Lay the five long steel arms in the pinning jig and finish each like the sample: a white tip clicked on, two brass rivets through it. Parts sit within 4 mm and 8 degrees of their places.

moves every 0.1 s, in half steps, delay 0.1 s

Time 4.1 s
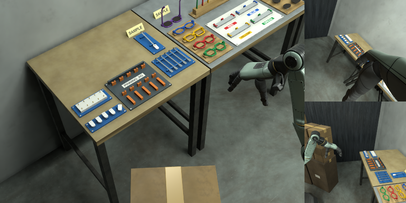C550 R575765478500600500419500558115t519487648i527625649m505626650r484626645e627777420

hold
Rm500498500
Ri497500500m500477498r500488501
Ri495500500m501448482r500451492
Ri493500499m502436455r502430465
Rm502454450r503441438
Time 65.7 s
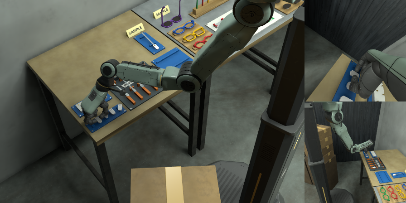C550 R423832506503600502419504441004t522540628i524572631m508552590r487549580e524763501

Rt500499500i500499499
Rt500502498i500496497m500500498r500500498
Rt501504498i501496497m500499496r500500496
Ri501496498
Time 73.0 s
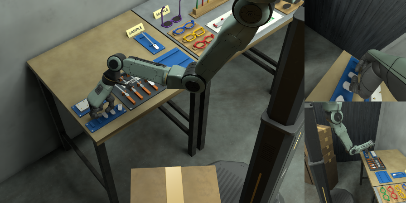C550 R429830512503600502419503442007t522538628i524575631m508553590r487548580e529766502

R500512502
hold
Rt500500501
Rt500500501i500498500
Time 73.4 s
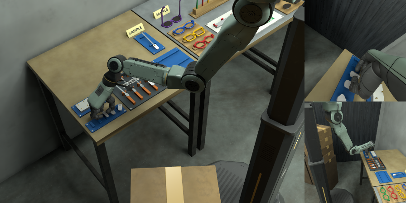C550 R429832513503600502419503441008t522537628i524575631m508553590r487548580e529765502

Ri500495500
Ri501495500
Ri501495500
Ri501495500
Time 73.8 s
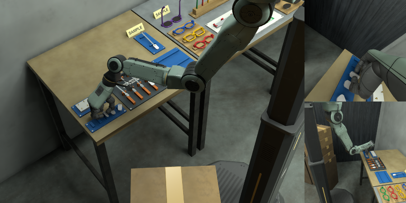C550 R429832513503600502419503441006t522537629i524570631m508553590r487548580e529765502

Ri500495500
Ri500495500
Rt500502499i500499499
Rt501505498i501498498m500500497r500500498
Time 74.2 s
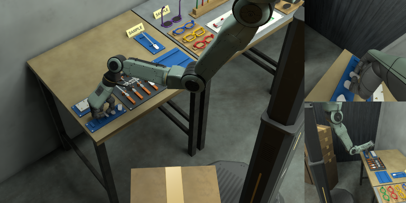C550 R429832513503600502419503441003t522537629i525565631m508553590r487548580e529765502

Rm500499496r500500496
Ri500499499
Rm500500496r500500497
Rr500501497
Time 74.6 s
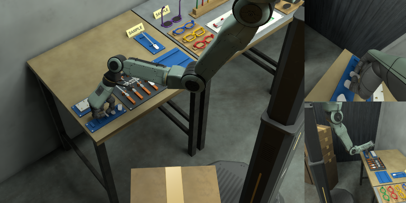C550 R429832513503600502419503441001t522538629i525564629m508552586r487548576e529765502

Rm500500497
Rm500500498
R498498498
R498488498
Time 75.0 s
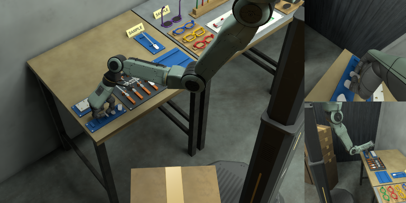C550 R429832513503600502419503441001t522538629i525564629m508552582r487549573e529765502

R502476500t500506498i500497499m500500499r500501499
R518472513t500505499m500500498r500501498
R535476527t500505499i501496499m500501497r500501497
R555486544i501495498
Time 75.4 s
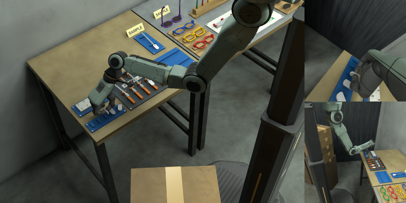C550 R432827514502600502419503441000t522542628i525563630m508553581r487550572e530766502

R570496556t501506498i501494497m500501497r500501498
R578500561i501494497r500501498
R578500561m500500498
R576502561m500500498r500500498
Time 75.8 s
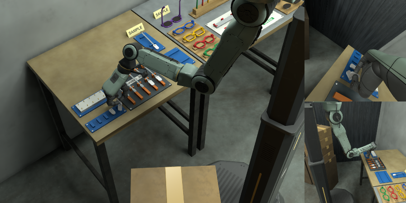C550 R447826527502600502419503441000t522542628i525563630m508554577r487551569e540769503

R578502561i501494497
R578500563
R576502563
R570504556
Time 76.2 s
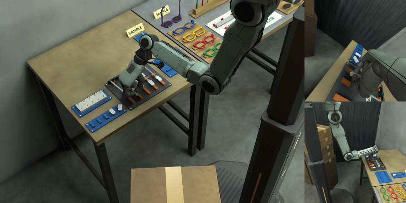C550 R464826540502600502419502441000t522542628i525563630m509554576r487551568e548771504

R560508546
R537514529
R518522515
R504522506
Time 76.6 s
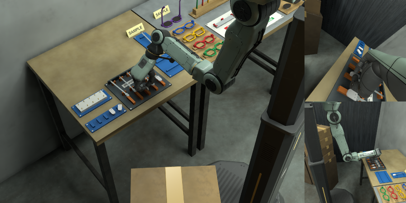C550 R475828548502600502419502441000t522542628i525563630m509554576r487551567e552772505

R500516502
R500508500
R500506500
hold
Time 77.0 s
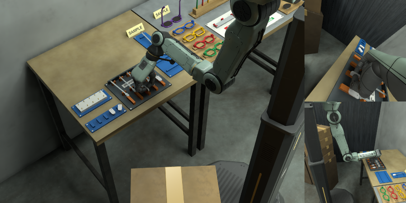C550 R475831549502600502419503441000t522542628i525563630m509554576r487551567e552771506

hold
R496504504
R494504508500498500500
R492504510
R492504510
